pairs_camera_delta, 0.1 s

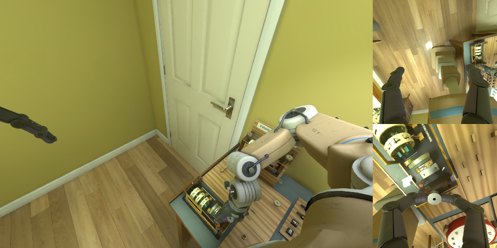R 166 368 582, 0 77 64, 99 -10 12, 20, tips 0 -19 129, 0 17 130. L -332 49 264, 0 76 64, 87 -32 38, 126, tips 0 75 146, 0 -74 147. Base. Head -30 40. Camera 738, 0 -76 -65

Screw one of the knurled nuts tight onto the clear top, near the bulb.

R: position x=+0 y=+1 z=+0 rotation rx=+0.1 ry=+22.2 rz=+18.9 grip=-15 thumb thumb_x=+0 thumb_y=+8 thumb_z=-4 index index_x=+0 index_y=-13 index_z=-6 | L: position x=+0 y=+0 z=+0 rotation rx=+0.0 ry=+0.0 rz=+0.0 | base forward=+0 left=+0 turn_left=+0.0 | head pan=+0.1 tilt=+0.0
